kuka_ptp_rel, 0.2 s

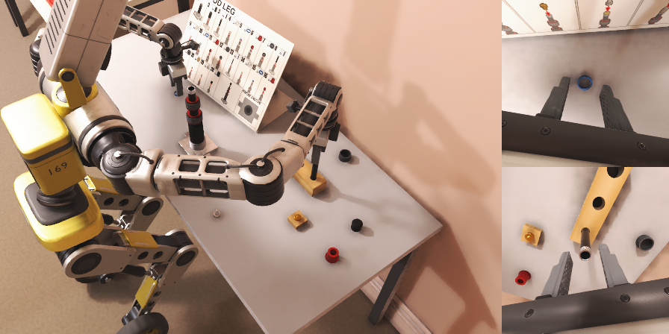R joints 99 49 -98 76 -84 90 -101, 524 -320 148, 0 0 -100, 79 61 0, 37. L joints 82 57 -97 113 -99 79 -131, 396 236 29, 0 1 -100, -14 -99 -1, 42. Torso joints 270. Base. Camera -117 -929 1186, 35 51 -78, 82 -57 0

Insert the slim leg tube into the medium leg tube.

R: PTP_REL {A1 -1.99, A2 0.21, A3 -0.37, A4 0.38, A5 -0.86, A6 -2.16, A7 0.15}
